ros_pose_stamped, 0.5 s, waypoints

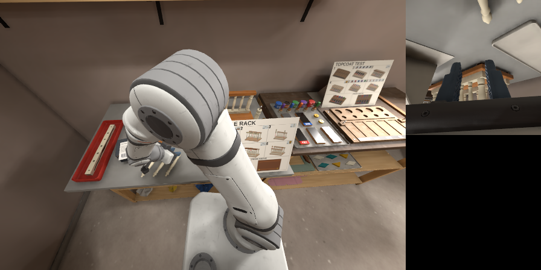R 338 319 125, 54 -35 -77, 54 84 0, 30. Base. Camera -1 156 706, 62 5 -79, 8 -100 0
pose: {position: {x: 0.3380, y: 0.3194, z: 0.1253}, orientation: {x: 0.264, y: 0.902, z: -0.096, w: 0.327}}
gripper: {position: 0.0301}
base: {forward: 0.0000, left: 0.0000, turn_left: 0.000}

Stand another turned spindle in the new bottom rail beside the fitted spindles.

pose: {position: {x: 0.2706, y: 0.3671, z: 0.0549}, orientation: {x: 0.161, y: 0.880, z: -0.080, w: 0.440}}
